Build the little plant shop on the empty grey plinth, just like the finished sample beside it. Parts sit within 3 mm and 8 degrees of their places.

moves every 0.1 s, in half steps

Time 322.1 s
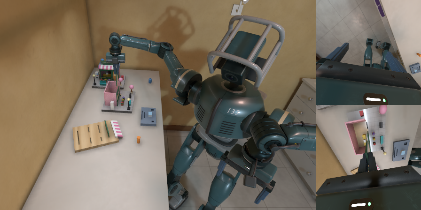C538 R449654526501600500600499506004e523613531 L571633326499600500427499569110e646578323

R509526591502510500500
R506546569502508500500
R503570540
R502590517
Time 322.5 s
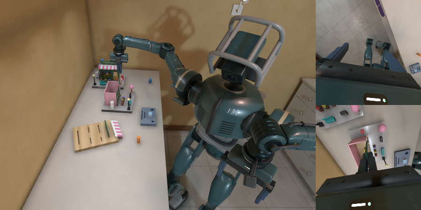C538 R452663544501600501600499500004e525615532 L571633326499600500427499569110e646579323

R499596504500500500500
R498592500
R499572498
R500548498
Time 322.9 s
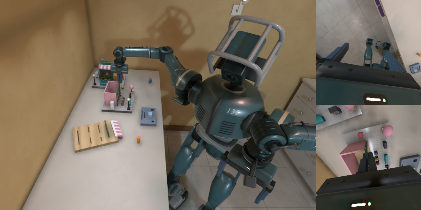C538 R452682545501600501600499500004e525621533 L571633326499600500427499569110e646579323

R500522498
R500506498
hold
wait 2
R499500498
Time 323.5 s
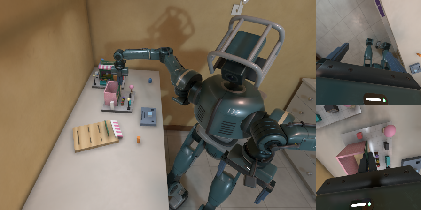C538 R452685544501600501600499500004e525621533 L571633326499600500427499569110e646579323

R495502495
hold
R498502500
R500504500
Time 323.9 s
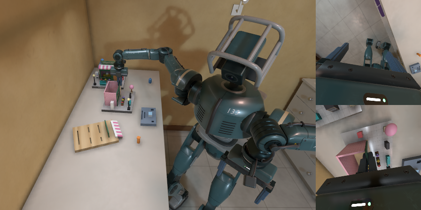C538 R451686544501600501600499500004e524621533 L571633326499600500427499569110e646579323

R498506500
R498506500
hold
R500502498
